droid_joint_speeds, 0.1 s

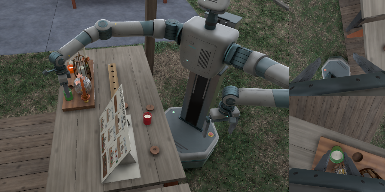R joints 95 49 -110 51 -76 79 -151, 735 -545 77, 0 0 -100, -49 -87 0, 49. L joints 124 61 -123 133 -83 80 -66, 464 349 146, 0 2 -100, 74 -67 -2, 128. Torso joints 684. Base. Camera 1237 485 1065, -56 -45 -70, -63 77 2

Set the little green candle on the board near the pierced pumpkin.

[-0.09, -0.01, 0.01, -0.02, 0.00, -0.08, -0.01, 0.69, 0.00, 0.00, 0.00, 0.00, 0.00, 0.00, 0.00, 0.00, 0.000, 0.000, 0.000, 0.00]
